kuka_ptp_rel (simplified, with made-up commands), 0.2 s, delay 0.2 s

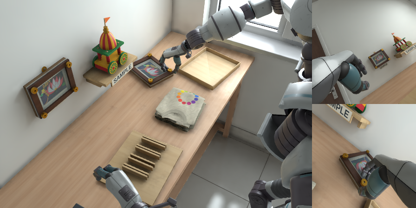R joints 107 60 -115 96 46 -31 57, 770 -359 49, 6 0 -100, 99 16 6, 36, tips 21 30 153, 34 86 154, 9 86 154. L joints 123 113 -130 129 -81 -20 150, 533 472 248, 75 -15 -64, -63 13 -77, 24, tips 21 -35 153, 30 -80 155, 6 -80 155. Torso joints 489. Base. Camera 115 820 1112, 38 -60 -71, -85 -53 -1

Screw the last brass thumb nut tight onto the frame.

R: PTP_REL {A1 0.00, A2 0.15, A3 0.11, A4 0.18, A5 -0.14, A6 -0.06, A7 0.19}
R: GRIP(33.4)
R: SET_thumb({thumb_x -0.1, thumb_y 4.0, thumb_z -0.1})
R: SET_index({index_x 0.8, index_y -2.2, index_z 0.5})
R: SET_middle({middle_x -0.2, middle_y -2.1, middle_z 0.6})
L: GRIP(24.3)
